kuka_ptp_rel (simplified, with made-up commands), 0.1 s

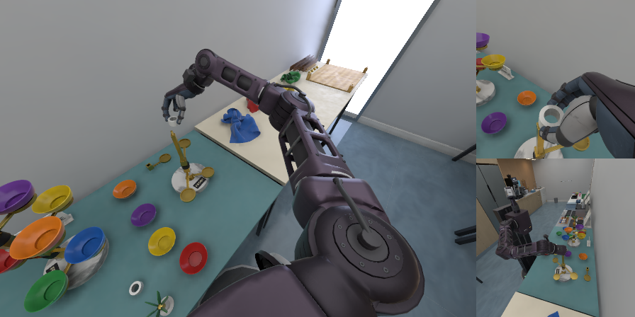R joints 84 42 -69 70 110 -68 5, 589 -127 341, -27 47 -84, 87 50 0, 26, tips 12 19 104, 20 57 105, 5 58 105, -8 36 47, -18 35 43. Torso joints 671. Base. Head -36 49. Camera 116 -47 649, 53 -38 -76, -58 -81 0

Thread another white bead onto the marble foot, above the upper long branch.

PTP_REL {A1 -0.17, A2 -0.22, A3 0.05, A4 -0.36, A5 -0.06, A6 0.05, A7 -0.25}
GRIP(12.0)
